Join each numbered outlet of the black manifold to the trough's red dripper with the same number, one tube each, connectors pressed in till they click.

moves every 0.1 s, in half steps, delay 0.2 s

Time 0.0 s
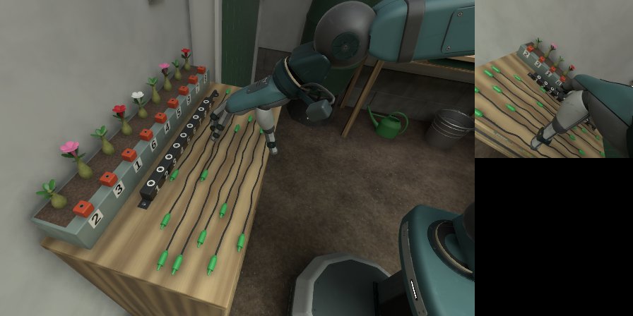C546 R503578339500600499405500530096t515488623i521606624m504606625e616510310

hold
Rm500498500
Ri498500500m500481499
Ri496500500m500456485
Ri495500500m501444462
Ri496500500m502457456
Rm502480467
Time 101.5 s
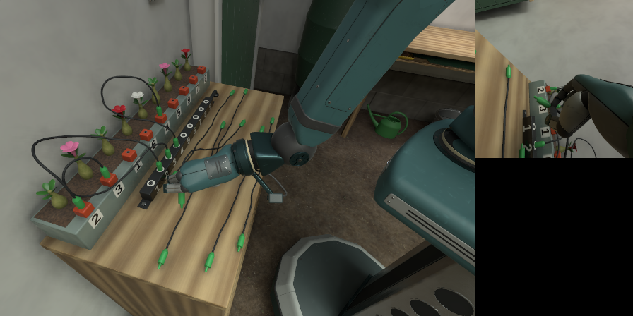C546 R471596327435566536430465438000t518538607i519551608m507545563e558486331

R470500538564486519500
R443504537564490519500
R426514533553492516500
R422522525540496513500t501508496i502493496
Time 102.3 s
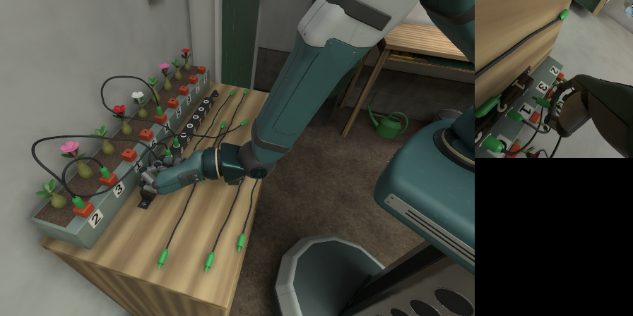C546 R451600339420519557442502419000t518538607i520551608m507545563e543503334

R500500500500500500500t501507496i501493496
hold
hold
hold
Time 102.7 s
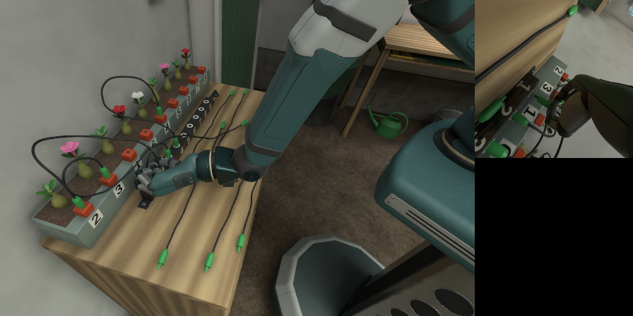C546 R450601340421519558442502419000t518538607i519551608m507545563e543505334

hold
hold
hold
hold
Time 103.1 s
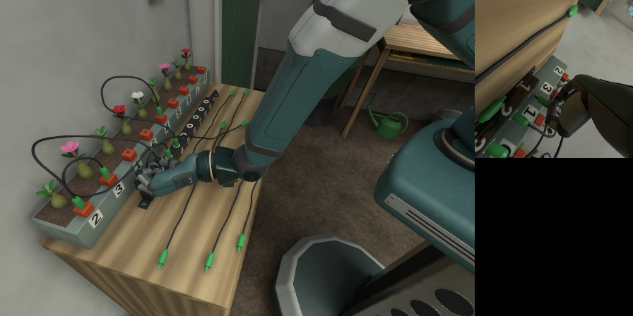C546 R450601340421520558442502419000t518538607i519551608m507545563e543505334

hold
hold
hold
hold
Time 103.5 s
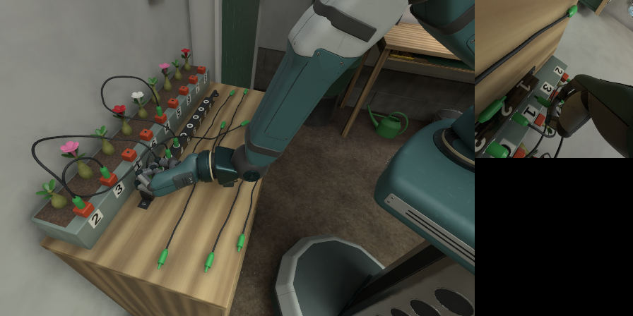C546 R450601340421520558442502419000t518538607i519551608m507545563e543505334

hold
hold
hold
hold
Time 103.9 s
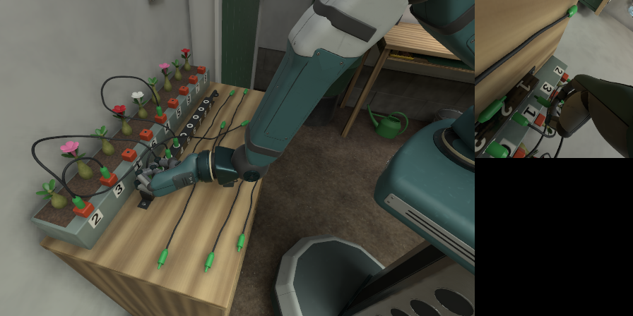C546 R450601340421520558442502419000t518538607i519551608m507545563e543505334

hold
hold
hold
hold
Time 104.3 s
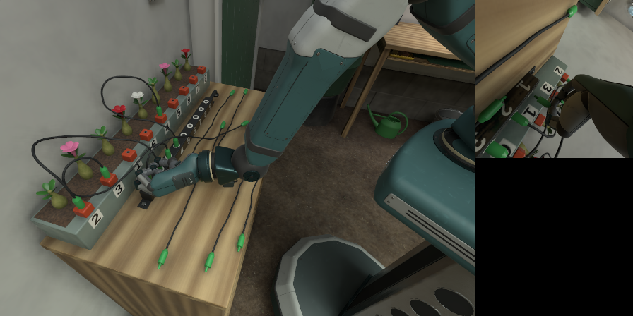C546 R450601340421520558442502419000t518538607i519551608m507545563e543505334

R500500500499500494500
R498500500499500486500
R496500501498500484500
R497504503498500484500
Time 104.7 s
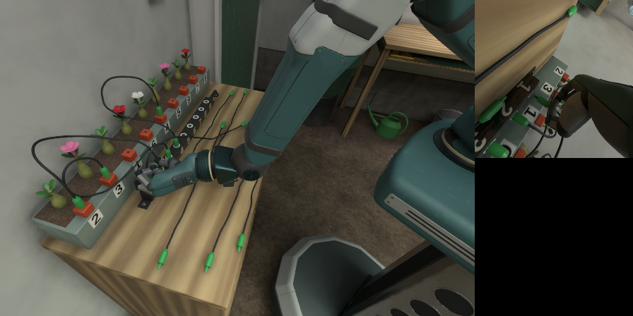C546 R450601340422523558442504419000t518538607i519551608m507545563e544503334

R499504502
R500504500499500496500
R500508500
R500508500
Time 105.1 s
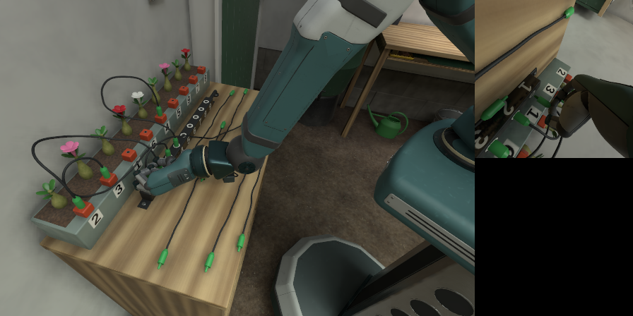C546 R450602340424529558442508419000t518538607i519551608m507545563e545501334

R500510500
R500508500
R500510500
R500514500t501509495i502492495
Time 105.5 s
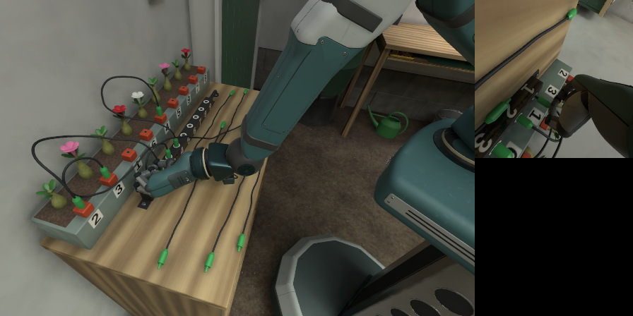C546 R449603340424529558442507419000t518538607i519551608m507545563e544503334

Rt501510494i502491494
Rt501512493i502489493
Rt502513492i503488492
Rt502514491i503487491
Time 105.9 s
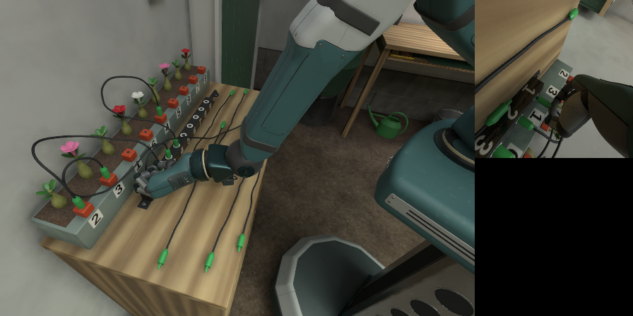C546 R449604340424529558442507419000t518538607i519551608m507545563e543503334

R502512501t502515491
R502516501
R502520501
R502524501
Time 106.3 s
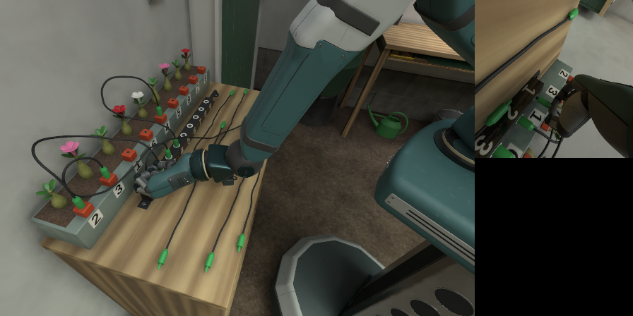C546 R449604340424529558442507419000t518539606i519551608m507545563e543504334

R502526501
R502526501
hold
R504524501
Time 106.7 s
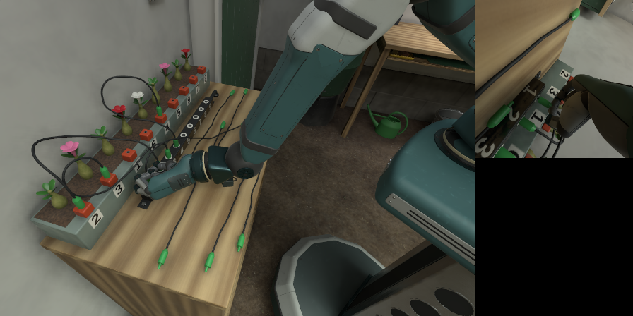C546 R449605340423529558442507419000t517539606i519551608m507545563e543505334

hold
hold
R504530501t503517489i504484489
R504536501t504521485i505481485
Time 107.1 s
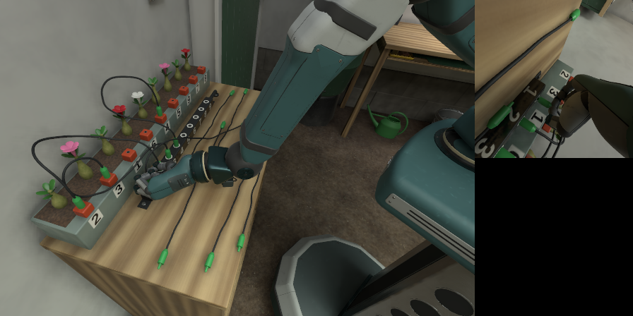C546 R449605340423529558442507419000t517539606i519551608m507545563e543505334

R502530501t504522484i505480484
hold
hold
R504530501
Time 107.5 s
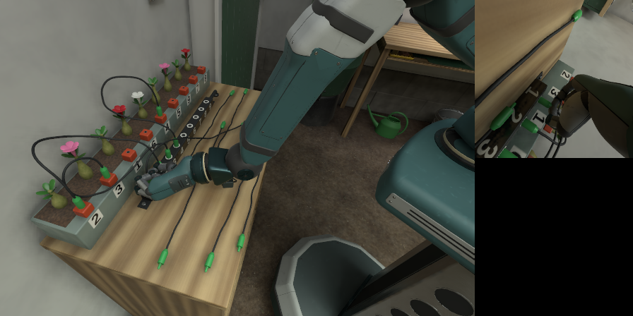C546 R449606340423529558442506419000t517539606i519551608m507545563e542506334

hold
R502522501t503519487i504484487m500500501
R500508502500500500500t502509494i502495494m500500502
R500502502t500497500i499507499m500499507
Rt500493501i498511500m500497509
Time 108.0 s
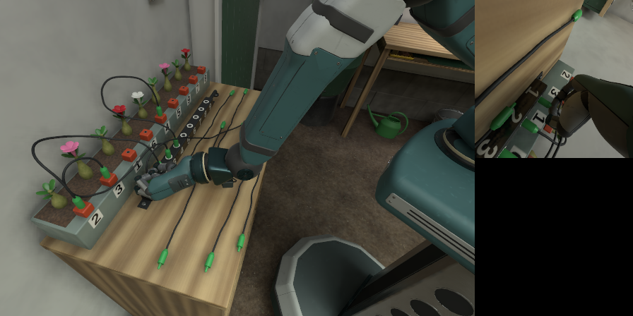C546 R449606340424529558442507419000t518539606i519551608m507545563e542505334

Rt499492502i495512501m500498508
Rt500493501i497507501m500500506
R509492496t500498499i499502500
R525480484500496500500t500500499i500499500m500501501
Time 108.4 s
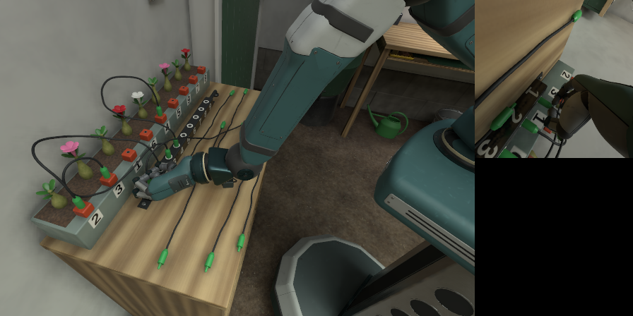C546 R449606340424529558442507419004t518532607i518562608m507542572e542505334

R551472471506492492500t500502500
R574470465514488480500t500501500
R585476477521486466500
R586488499528486454500
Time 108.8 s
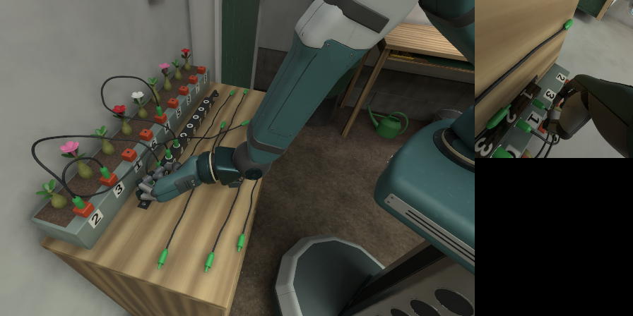C546 R456602335422530556445511417006t518532606i518562608m507543574e549496332

R574498531532488445500
R554502563530490439500
R543502582528490438500
R540502589525490434500
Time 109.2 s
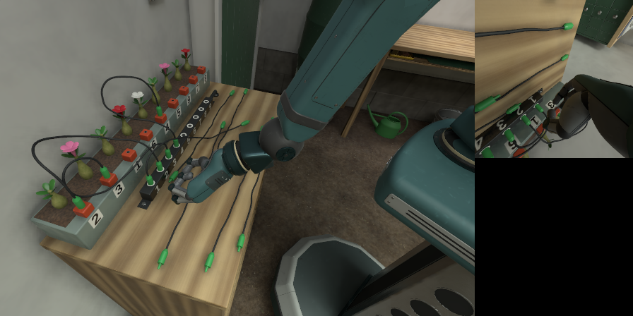C546 R473600337429543556462544418005t518532606i518562608m507543574e561483334

R539502591519488434500
R540502595512486433500
R540504597506484433500
R541506599500484432500
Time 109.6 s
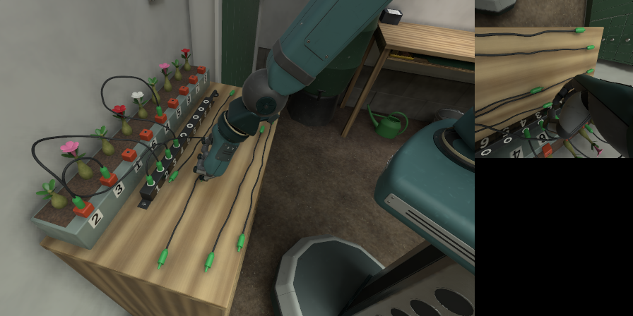C546 R482602355448562560495567426005t518532606i518562608m507543574e564482341

R541510599494484434500
R541512599486484435500
R541512599479484437500
R538514598473486439500
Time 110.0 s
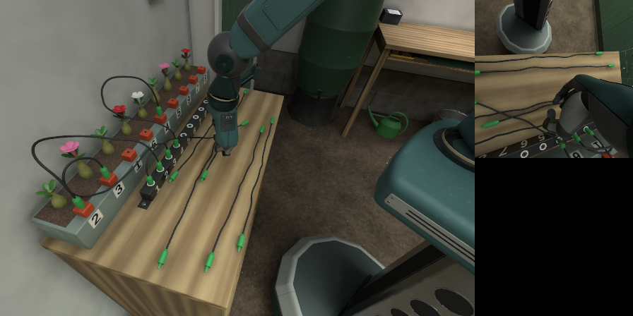C546 R491604374475580554535560428005t518532606i518562608m507543574e556490351

R538516596465488441500
R537518592460490444500
R531532575465494457500
R522552548477498475500
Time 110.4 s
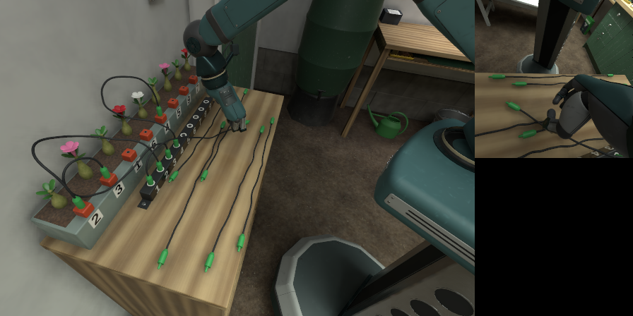C546 R500607394508594534561522424005t518532606i518562608m507543574e546512368

R511548520489500488500
R503524503
hold
hold
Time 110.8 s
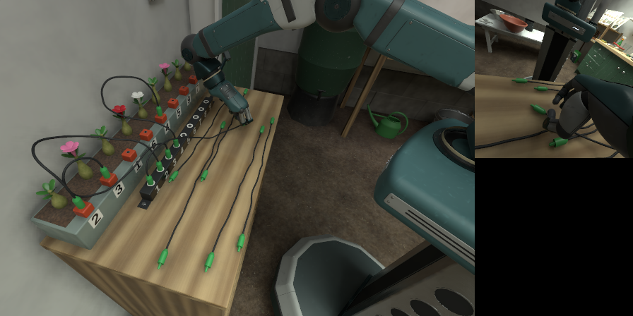C546 R505616403523595520565500424005t518532606i518562608m507543574e542527375

R500504500
R503516503
R504528507500502500500
R503532505
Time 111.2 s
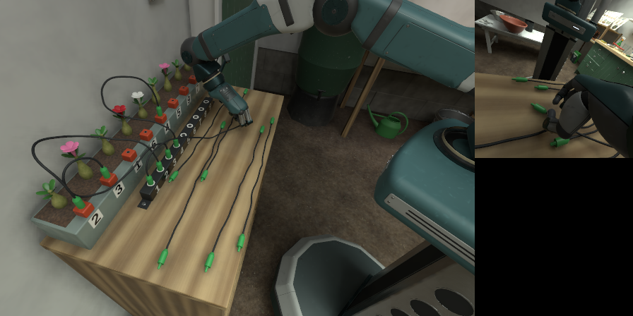C546 R505616403523595520564500424005t518532606i518562608m507543574e542528375

R500526502
R500514500
hold
hold
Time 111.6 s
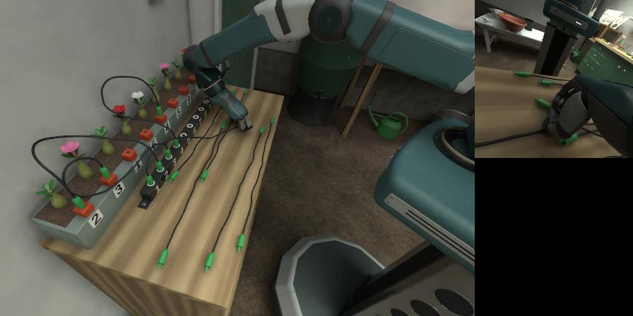C546 R506622403524595520564500423005t518532606i518562608m507543574e542532376

R502500500t500504500i501495500
hold
Ri501495500
Rt500502500i500495500
Rt500502500i500495500
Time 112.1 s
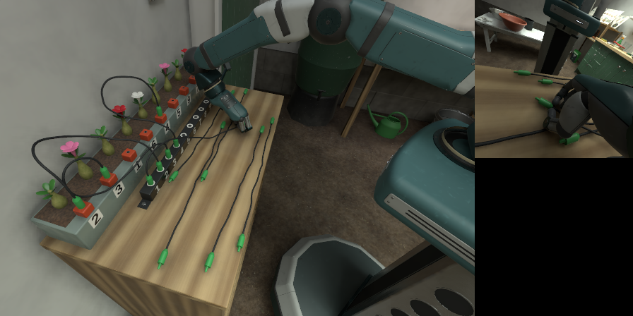C546 R506622403523595520564500423000t518535606i519558608m507543574e542532376

Rt500497500i501495500
Rt500500498i500498498
Rt500506497i501494496m500500497
Rt501509496i501493495
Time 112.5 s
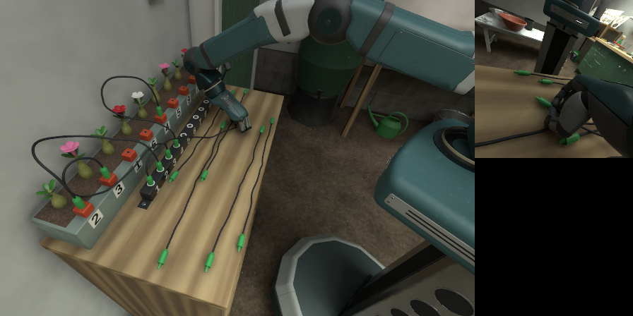C546 R506622403523595520564500423000t518535607i519553608m507543574e542532376

Rm500500497
Rt501508496m500500497
Rt501505498i501495498m500500497
Rm500500497
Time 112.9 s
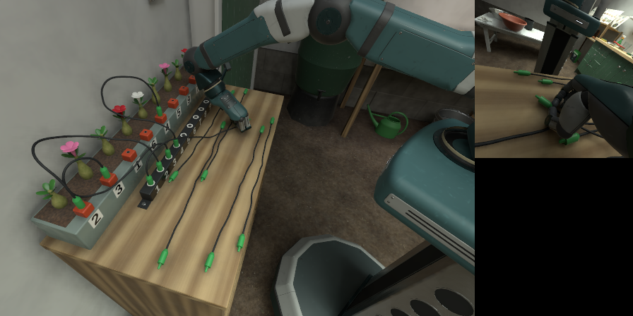C546 R506622403523595520564500423000t518537605i519552607m507543571e542532376

Rt501506498m500500497
Rt501506497i501494497m500500497
R500486500m500500497
R500460500t501507497m500500497
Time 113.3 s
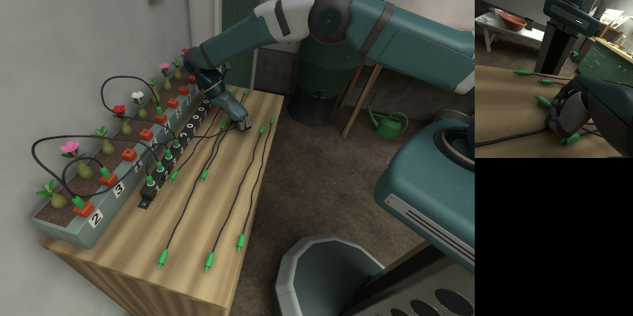C546 R506622403523595520564500423000t518537606i519552607m507543567e542532376

R493438487508502506500m500501498
R482426459521504520500m500501498
R471424433533506535500
R465428416538510546500t501508496i501493496m500501499
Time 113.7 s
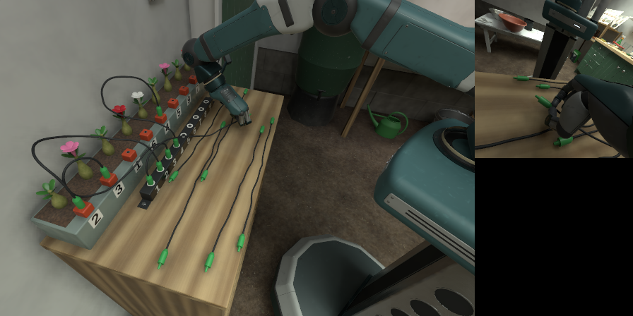C546 R504613402520595523563506423000t518537606i519552608m507544564e544518372

R464436412538514553500t501509495i502492495
R462442412530516556500t501510494i502491494
R463446414525516560500t501512493i502489493
R461452415517518562500t502513493i503488493
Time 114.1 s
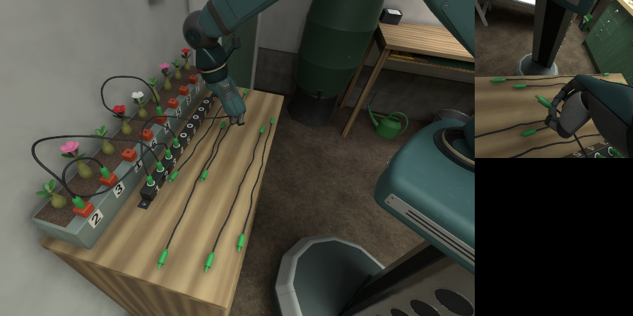C546 R496599385492588548548545425000t518537606i519552607m507545563e556491354

R461458415511518563500t502514492i503487492
R458466413504518565500
R458474411497518565500t502515491
R457478410491516564500i503487491
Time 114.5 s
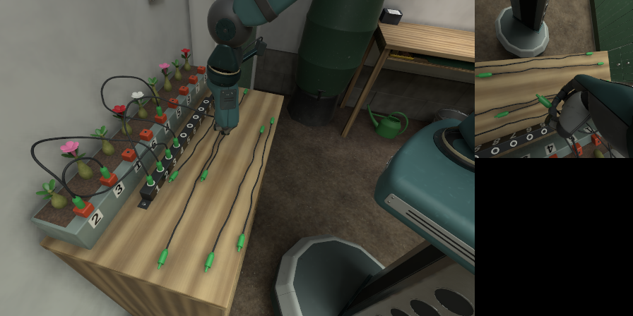C546 R486589367463571560512567427000t518538606i519551607m507545563e570477343

R456482412485514563500
R452484415479514565500
R439488435476514561500
R418494467473516558500
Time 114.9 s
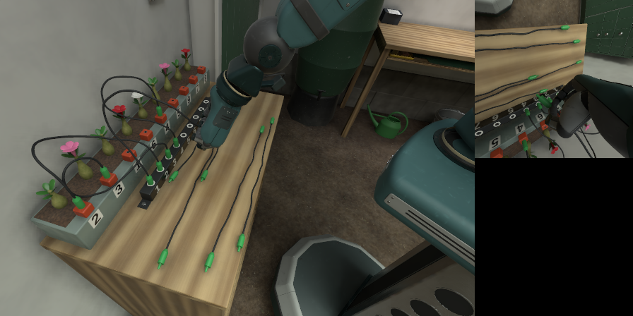C546 R477583350441554561473558423000t518538606i519551607m507545563e575474337

R397502498474518554500
R385506520474518552500
R389510527478516545500
R401518526482512535500
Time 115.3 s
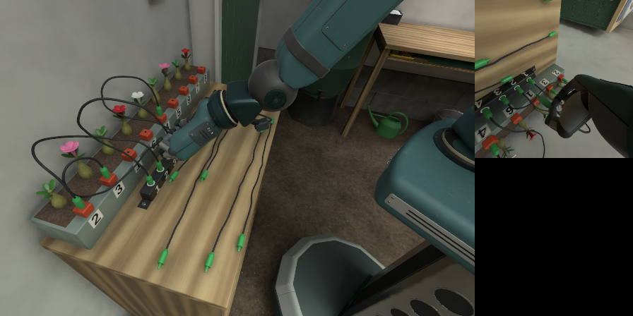C546 R459581345430539560445526420000t518538606i519551607m507545563e562483337

R421524523489508523500
R441530519
R462526511
R481514507
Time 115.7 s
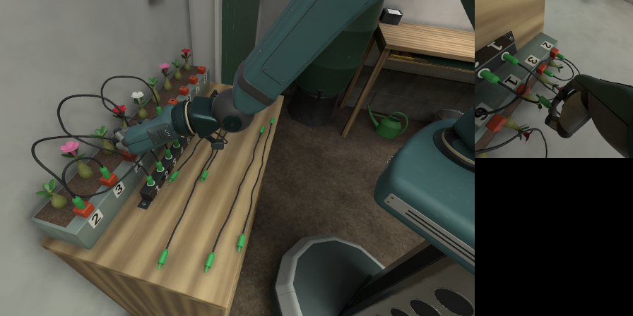C546 R440584350428531562436503423000t517538606i519551607m507545563e550495339

Rt502513493i503489493
R500502500t501509496i501492496
Rt501507497i501494497
hold
